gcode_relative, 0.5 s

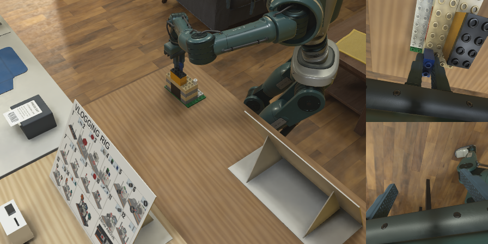R 308 -357 83, 0 -1 -100, -99 16 0, 110. L 449 174 107, 0 1 -100, 56 83 0, 15. Base. Camera 51 1377 1144, 21 -65 -73, -95 -30 0

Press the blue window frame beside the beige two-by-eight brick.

T2 G91 G1 X0.0 Y0.2 Z2.4 A0.0 B0.0 C0.0 S29.7
